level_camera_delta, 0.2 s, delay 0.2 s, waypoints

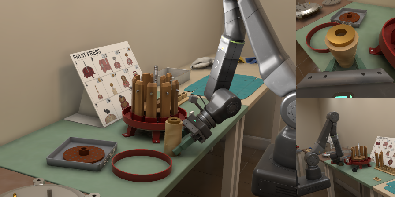R 94 521 1224, -76 61 -22, -28 0 96, 50. Base. Camera 542, 1 28 96, 100 -2 0

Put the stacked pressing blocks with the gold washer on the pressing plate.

R501480500501499500490 B500500500
